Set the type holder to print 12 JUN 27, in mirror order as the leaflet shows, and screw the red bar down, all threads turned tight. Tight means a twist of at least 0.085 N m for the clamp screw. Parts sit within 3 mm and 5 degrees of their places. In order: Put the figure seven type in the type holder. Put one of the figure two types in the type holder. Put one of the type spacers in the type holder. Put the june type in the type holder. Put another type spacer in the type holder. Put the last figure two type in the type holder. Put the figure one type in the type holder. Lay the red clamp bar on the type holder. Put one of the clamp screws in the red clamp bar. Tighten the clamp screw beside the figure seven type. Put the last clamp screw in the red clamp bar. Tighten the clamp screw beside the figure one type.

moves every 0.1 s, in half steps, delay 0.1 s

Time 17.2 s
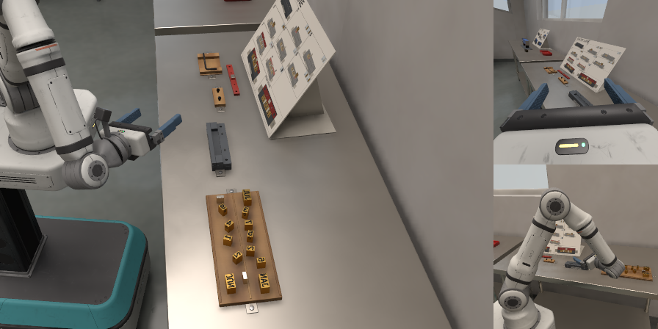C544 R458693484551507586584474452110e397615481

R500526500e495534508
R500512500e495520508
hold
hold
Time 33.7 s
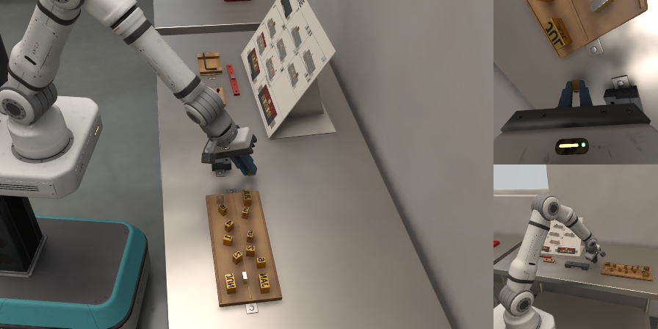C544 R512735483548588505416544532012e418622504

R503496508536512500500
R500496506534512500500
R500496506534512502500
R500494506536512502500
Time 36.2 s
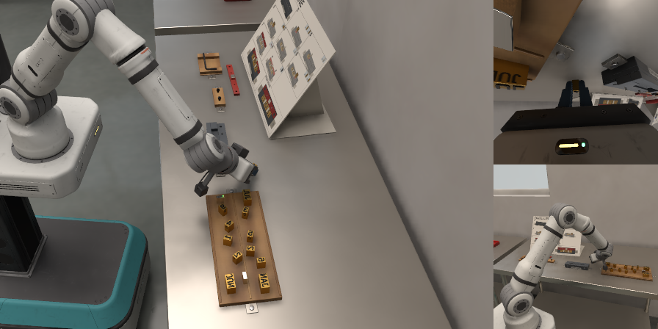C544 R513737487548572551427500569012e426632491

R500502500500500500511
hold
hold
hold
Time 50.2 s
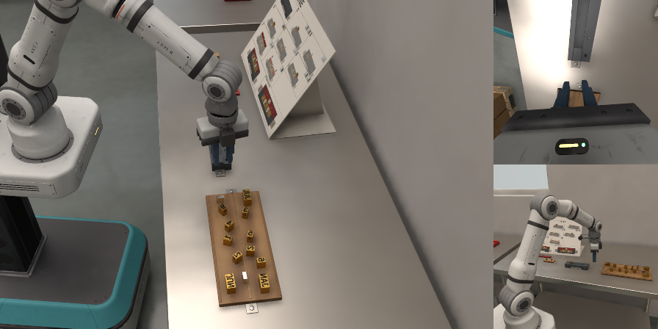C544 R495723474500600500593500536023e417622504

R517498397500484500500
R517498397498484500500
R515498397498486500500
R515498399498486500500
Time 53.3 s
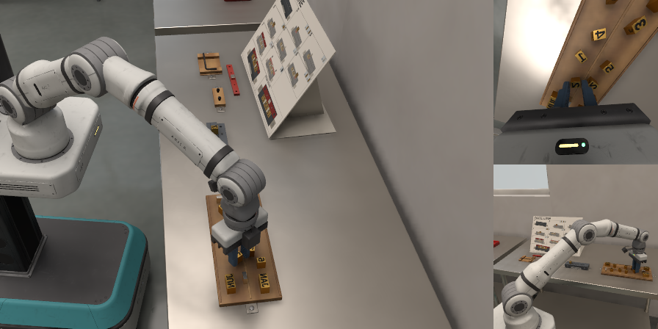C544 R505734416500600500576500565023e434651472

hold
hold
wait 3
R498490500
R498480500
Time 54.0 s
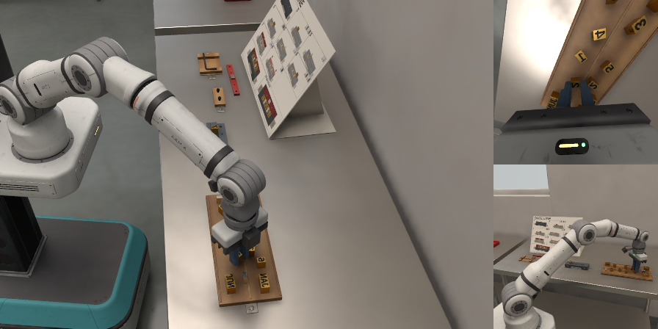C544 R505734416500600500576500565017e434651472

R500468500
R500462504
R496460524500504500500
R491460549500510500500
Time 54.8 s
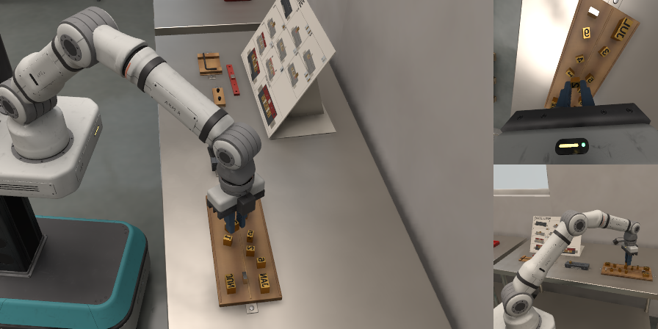C544 R502722434500600500583500556017e427635486

R483496607500518502500
R483496607502518502500
R483498607502516500500
R483498607502516500500
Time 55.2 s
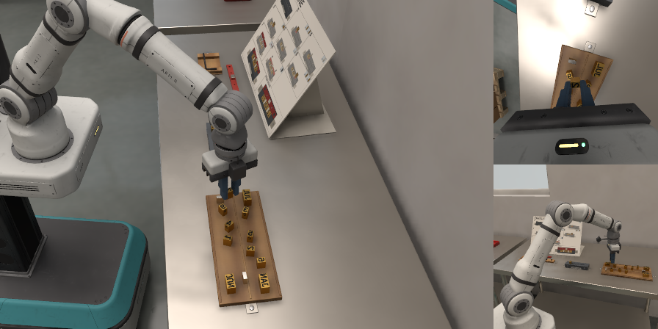C544 R498722457500600500589500545017e421626498

R483496607500518500500
R483496607500518500500
R483496607502516500500
R483498607502516500500
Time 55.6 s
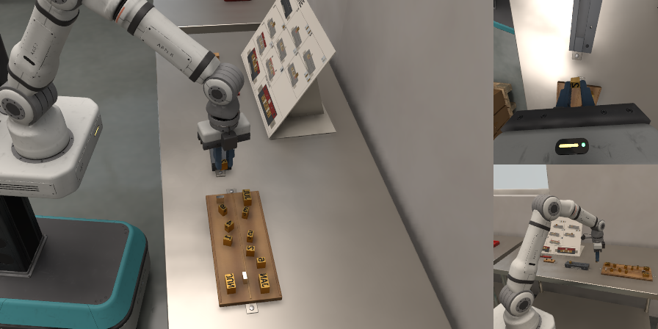C544 R495721477500600499594500534017e416621506

R483498607500516500500
R483498605500516500500
R484500597502516500500
R486504585502514500500
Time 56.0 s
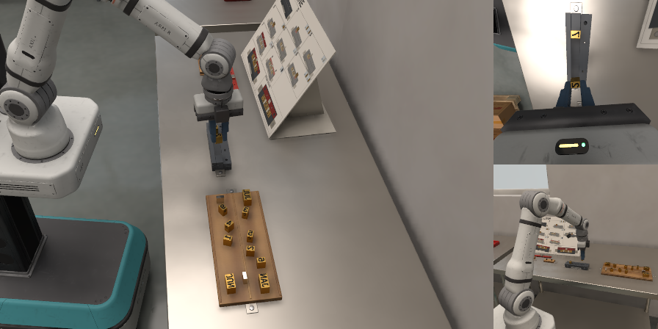C544 R490721503500600499598500521017e410617517

R490510561502510500500
R494516536502506500500
R497516516500504502500
R500510506
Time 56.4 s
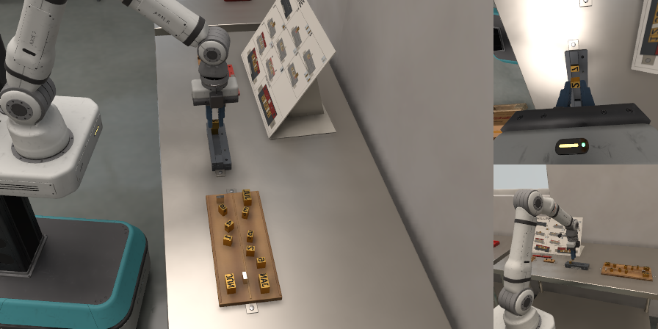C544 R489723514500600500599500515017e409616520

R500504500500500500500
R500502498
hold
hold
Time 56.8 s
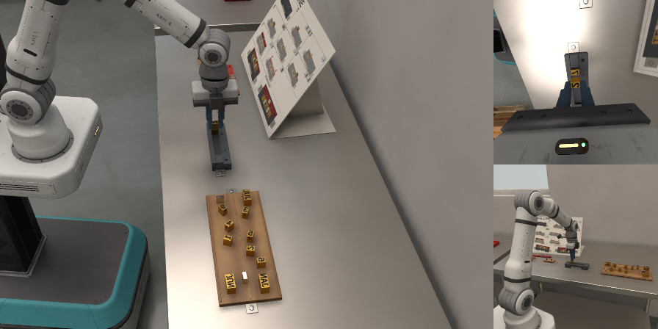C544 R489725515500600500599500514017e410617520

R500500500
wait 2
R500508500
R500514498
R500518500
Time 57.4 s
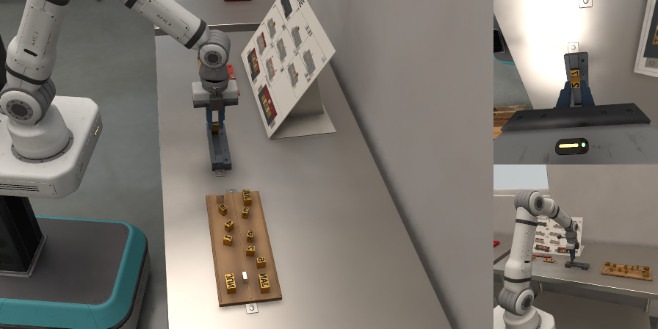C544 R489726515500600500599500514017e410617520

R500516502
R500514502
R500512500
R498512500
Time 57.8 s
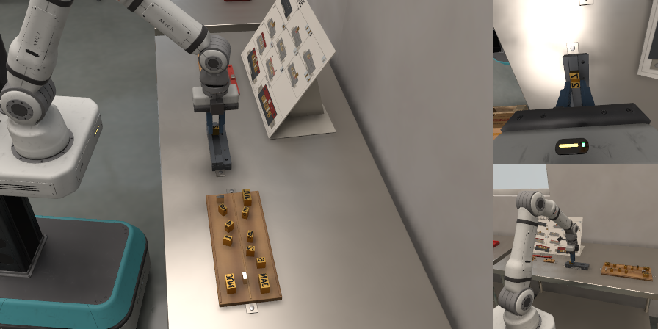C544 R489729515500600500599500514017e412618520

R498510500
R498508500
R500506500
R500504500
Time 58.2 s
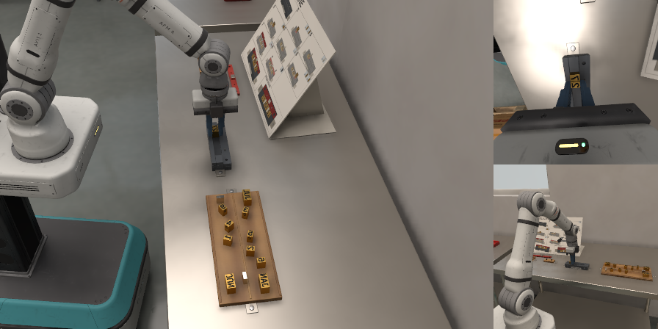C544 R489732515500600500599500514017e413618520

R500502500
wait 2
R500504500500500500510
R500504500500500500509
hold
R500502500
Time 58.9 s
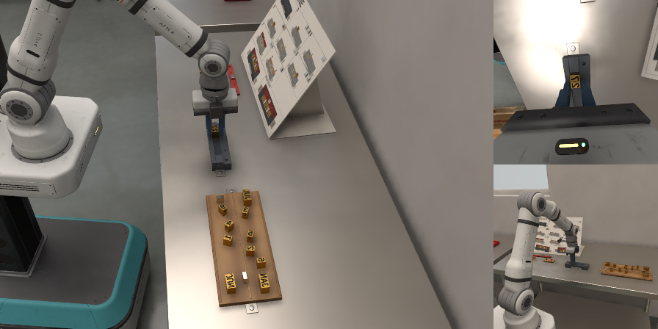C544 R488732515500600500599500514023e414618520

hold
hold
R500494500
R500484500
R502470494
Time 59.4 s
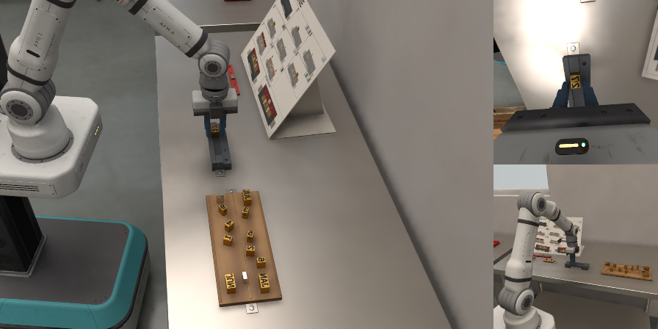C544 R488732515500600500599500514026e413618520

R501460482
R503464458
R507474429
R508486407
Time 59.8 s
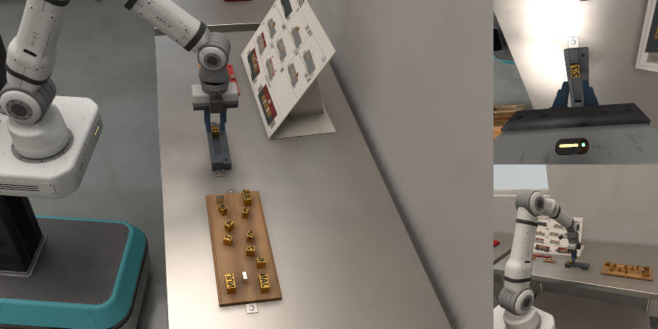C544 R489725511500600500599500514026e410617519

R507494399
R507496397
R509496397
R509496397
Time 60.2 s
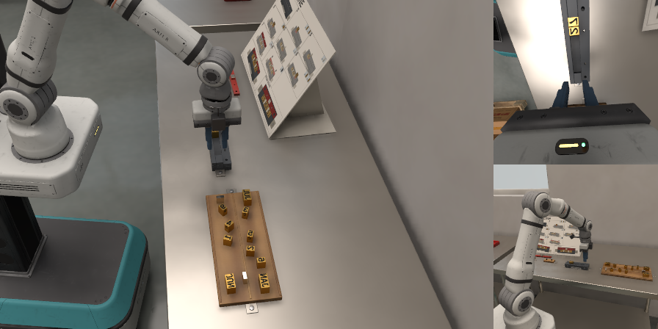C544 R491723487500600500599500514026e413619509

R509496399
R508500403
R506502413
R506508431
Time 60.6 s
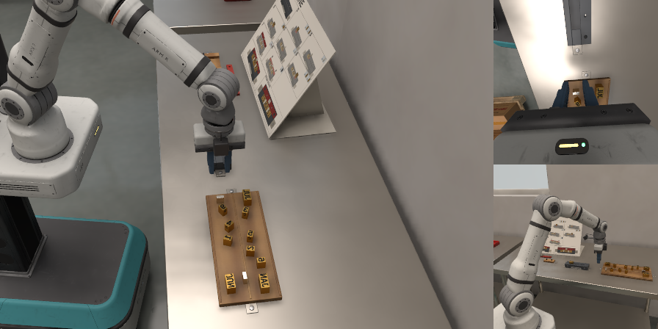C544 R493722466500600500599500514026e417623500

R503514456
R502516476
R501512490
R500508498
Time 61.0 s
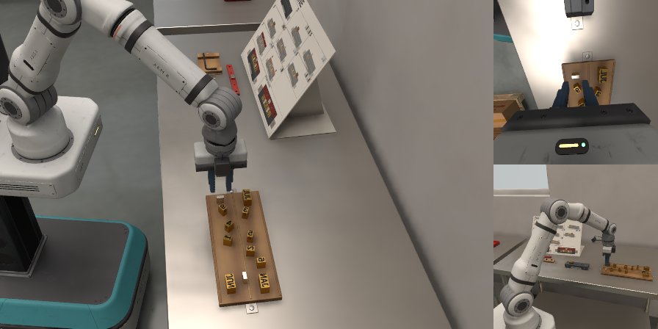C544 R494725457500600500599500514026e420626496

hold
R500502502
hold
hold
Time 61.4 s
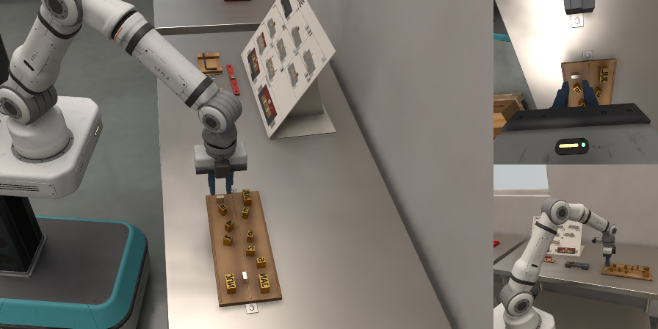C544 R494726458500600500599500514026e420626496

hold
R498508500500502500500
R498520500500504500500
R500528500500504500500
R500530500
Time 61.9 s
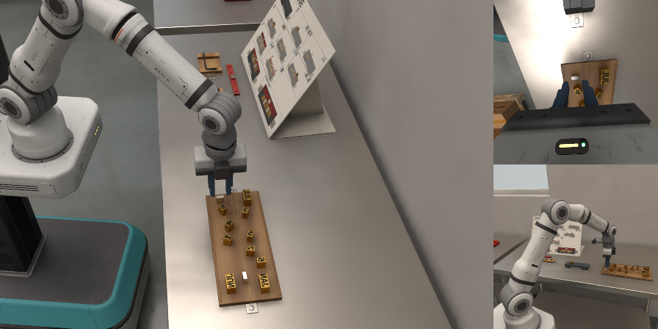C544 R494729458500600500599500513026e421627496

R500524500
R498516500
R500508500
R500504500
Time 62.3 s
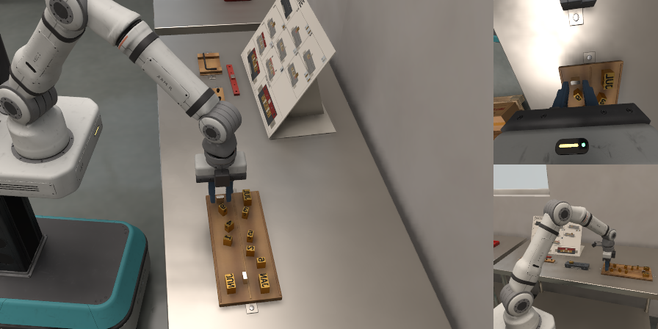C544 R494733458500600500599500512026e422628495

R500502500
R500500500500502500474
R500500500
R500500500500500500500
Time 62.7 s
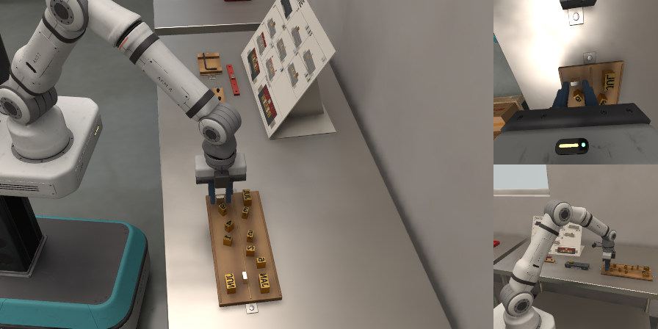C544 R494734458500600500599500511024e423628495

hold
hold
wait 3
R500490500
R500480500
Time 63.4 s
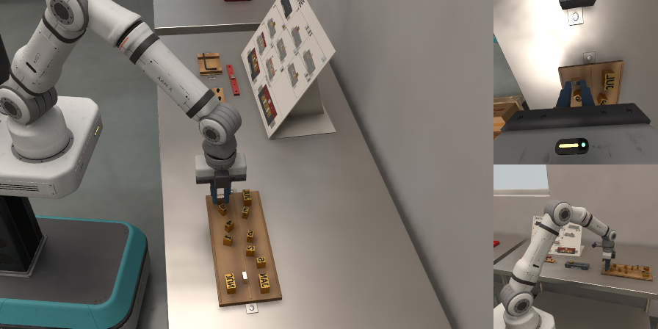C544 R494734458500600500599500512017e423628495

R500470500
R498464504
R498458524
R495458548
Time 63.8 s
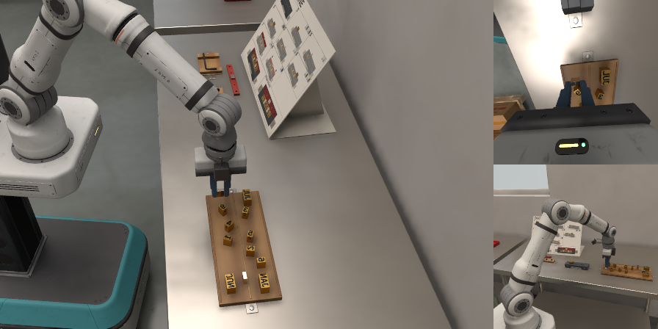C544 R494727458500600500599500512017e420626496

R493470579500498500500
R492486599
R491494609
R491496611
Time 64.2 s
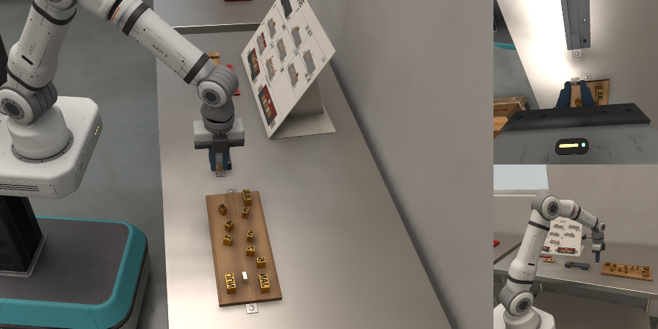C544 R492722479500600499599500512017e414620507

R491496609502498500500
R491496609
R493498601
R494502589
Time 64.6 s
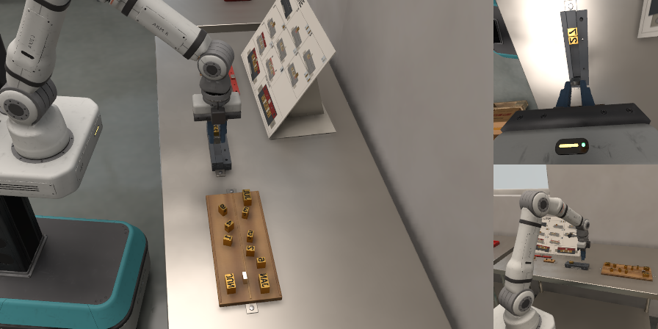C544 R490721499500600500599500513017e411617514

R496510562502498500500
R496516538
R499516518
R498510506
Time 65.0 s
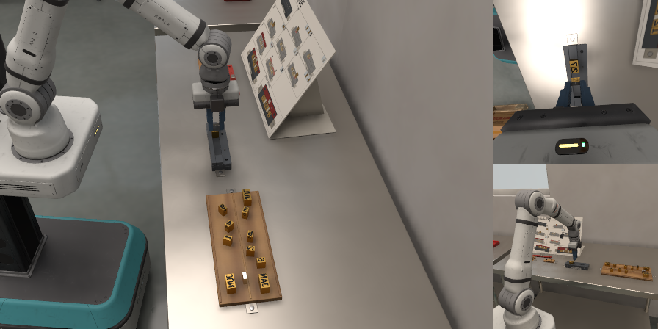C544 R489723511500600500599500514017e410617519

R500506500
hold
R500502500
hold
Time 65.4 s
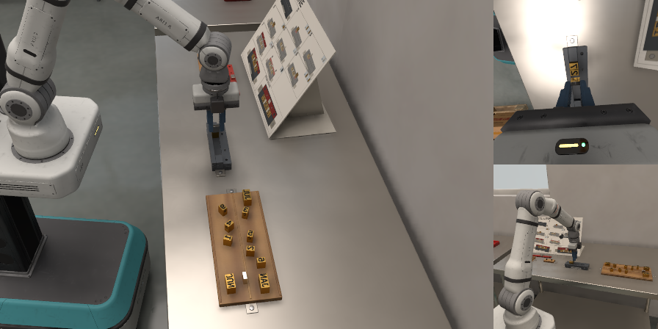C544 R489725512500600500599500514017e410617519

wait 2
R500506500
R500512500
R500516500
R498516502
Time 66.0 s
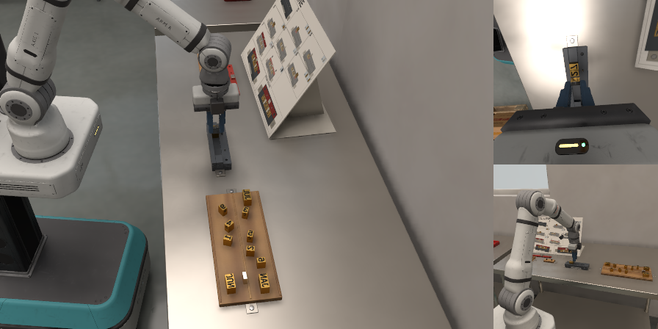C544 R489726512500600500599500514017e411617519

R498516502
R500514502
R500512502
R498510500
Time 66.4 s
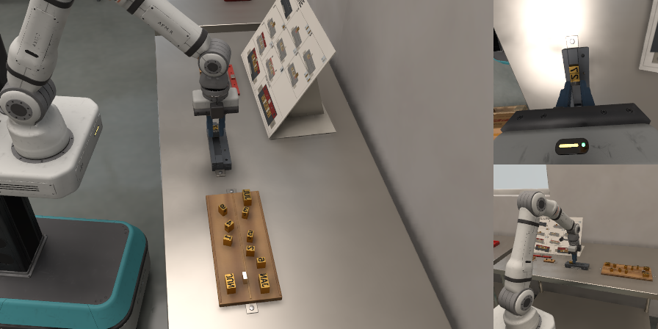C544 R489730512500600500599500514017e413618519

R498508500
hold
R500504500
hold
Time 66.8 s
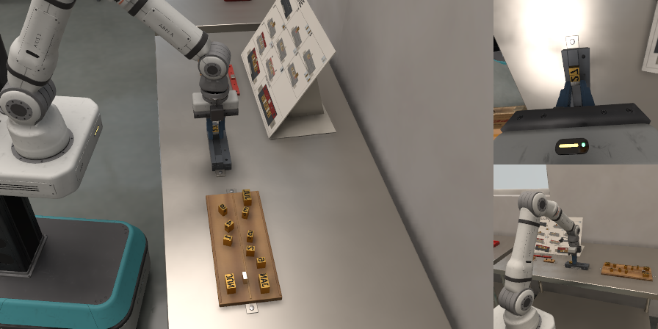C544 R489731512500600500599500514017e413618519

hold
hold
R500502500498500500510
R500502500498500500509
R500502500500500500500
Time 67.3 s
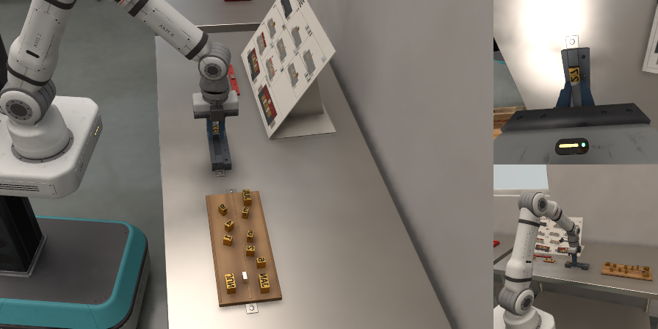C544 R489732512500600500599500514017e414618519

hold
R498492500
R498480500
R501470492
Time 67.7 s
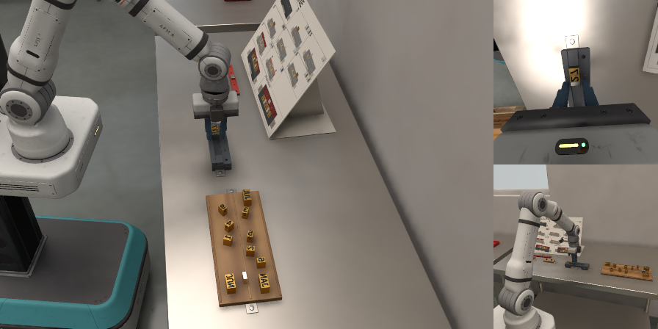C544 R489732512500600500599500514026e414618519

R502462476
R505464450
R509474419
R509488399
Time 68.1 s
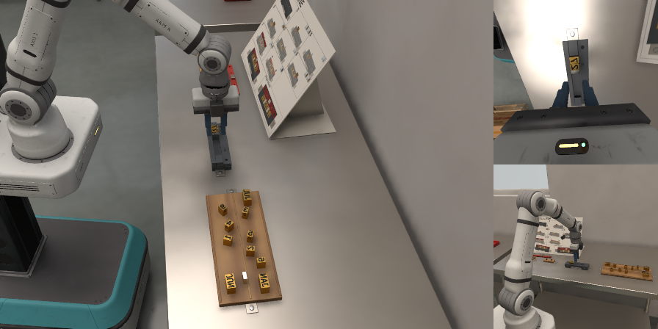C544 R490724504500600500599500514026e411617515

R511496391
R511498391
R511498389
R511498389
